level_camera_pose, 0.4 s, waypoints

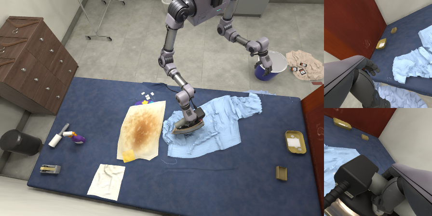R 116 1228 478, 0 100 1, 52 1 -85, 4, tips 16 31 122, 21 55 124, 5 46 120, -11 49 121, -31 61 109. L 673 1187 849, 0 100 0, -57 0 82, 75, tips 15 -2 124, 25 -92 125, 5 -92 125, -15 -91 122, -37 -91 108. Base. Camera 1418, -7 90 42, 100 8 0
R529807370500600501552501415004t500500500i500500500m500500500r500500500l500500500 L668797462500600500443500582075t500500500i500500500m500500500r500500500l500500500 B500500500

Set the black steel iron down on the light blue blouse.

R540805365500600501511501401000t503530487i498480492m500499500r500496498l501496499 L668797461500600500443500582076i501500500m500499500
